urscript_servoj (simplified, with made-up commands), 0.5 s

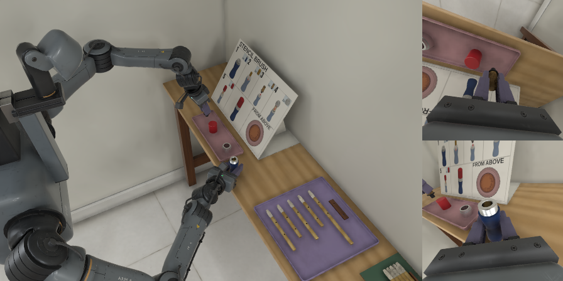R joints 42 16 -71 79 8 -21 -133, 643 99 37, 77 59 -26, 61 -79 0, 33. L joints 90 49 -96 76 -70 -10 130, 630 388 83, 30 7 -95, -24 97 0, 19. Torso joints 315. Base. Camera 299 -761 1160, 20 66 -73, 94 -34 -6
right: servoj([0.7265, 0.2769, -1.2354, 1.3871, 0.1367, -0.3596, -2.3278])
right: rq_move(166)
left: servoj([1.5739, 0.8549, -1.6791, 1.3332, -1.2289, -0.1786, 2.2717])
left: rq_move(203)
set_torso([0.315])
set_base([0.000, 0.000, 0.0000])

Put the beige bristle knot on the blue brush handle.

right: servoj([0.7268, 0.2763, -1.2367, 1.3861, 0.1365, -0.3601, -2.3267])
right: rq_move(255)
left: servoj([1.6294, 0.7139, -1.6668, 1.4195, -1.2969, -0.1597, 2.3256])
left: rq_move(213)
set_base([0.000, 0.000, 0.0001])
